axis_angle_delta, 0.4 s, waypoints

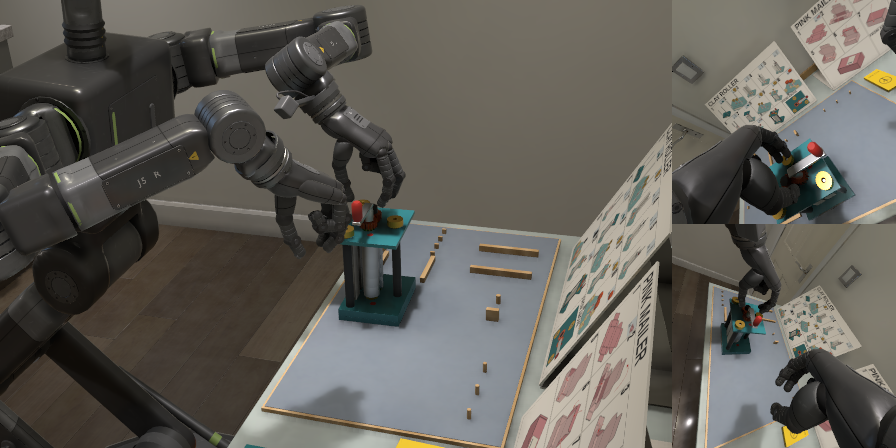R 481 -239 245, 0 0 -100, 65 76 0, 23, tips 15 28 124, 24 65 125, 6 65 125, -10 40 66, -21 39 60. L 483 -9 211, 0 0 -100, -100 -3 0, 38, tips 15 -20 124, 24 -73 125, 6 -73 125, -10 -39 63, -22 -39 59. Base. Camera 895 -1253 821, -31 84 -45, 94 32 -6

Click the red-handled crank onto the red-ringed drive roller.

right position: 0.0 0.1 0.0; gripper: 2.2; thumb: 0.0 0.0 0.0; index: 0.0 0.1 0.0; middle: 0.0 0.0 0.0; ring: 0.0 0.0 -0.1; little: 0.0 0.0 0.0
left position: -0.8 6.7 1.8; rotation: -0.01 0.02 -1.00 13.9; gripper: 4.0; thumb: 0.0 0.1 0.0; index: 0.0 -0.1 0.0; middle: 0.0 -0.1 0.0; ring: 0.0 -0.1 0.2; little: 0.0 0.0 0.1
base: 0.0 0.0 0.0
